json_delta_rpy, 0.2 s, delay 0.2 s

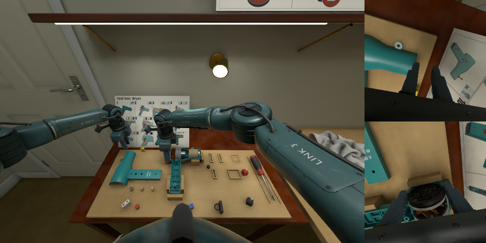R 502 73 796, 0 0 -100, 100 -1 0, 66. L 553 301 791, 0 -1 -100, 100 5 0, 23. Base. Head 0 38. Camera 116 0 1290, 79 0 -61, 0 -100 0

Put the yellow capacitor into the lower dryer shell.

{"right": {"position": {"x": 0.0, "y": 0.0, "z": 0.6}, "grip": 0.74}}
